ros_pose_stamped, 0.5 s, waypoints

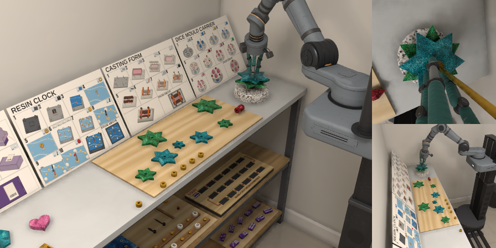R 610 -278 129, 15 -26 -95, 46 -83 30, 25. Base. Camera -410 1488 1075, 53 -67 -52, -78 -63 1
pose: {position: {x: 0.6104, y: -0.2783, z: 0.1287}, orientation: {x: 0.957, y: 0.248, z: 0.041, w: 0.148}}
gripper: {position: 0.0250}
base: {forward: 0.0000, left: 0.0000, turn_left: 0.000}

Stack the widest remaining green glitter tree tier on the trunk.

pose: {position: {x: 0.6100, y: -0.2791, z: 0.1401}, orientation: {x: 0.957, y: 0.248, z: 0.041, w: 0.148}}
gripper: {position: 0.0798}
base: {forward: 0.0000, left: 0.0002, turn_left: 0.000}
